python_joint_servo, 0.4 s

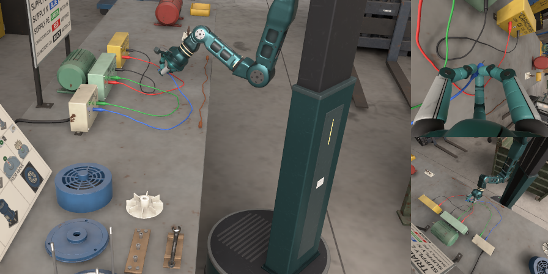R joints -20 4 117 20 -83 74, 521 150 86, 76 -7 -64, 24 -89 38, 7, tips 0 -14 152, 6 3 149, -12 7 152. Torso joints 713. Base. Camera -839 1387 815, 58 -65 -49, -72 -69 5
arm.servo_j([-0.348, 0.063, 2.041, 0.352, -1.446, 1.290])
arm.gripper.move(0.007)
arm.move_thumb(0.000, -0.014, 0.152)
arm.move_index(0.006, 0.003, 0.149)
arm.move_middle(-0.012, 0.007, 0.152)
torso.move(0.713)
base.move(0.000, 0.000, 0.000)

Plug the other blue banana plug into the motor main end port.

arm.servo_j([-0.250, 0.185, 1.841, 0.573, -1.505, 0.929])
arm.gripper.move(0.000)
arm.move_thumb(0.000, -0.009, 0.150)
arm.move_index(0.007, 0.003, 0.149)
arm.move_middle(-0.007, 0.003, 0.149)
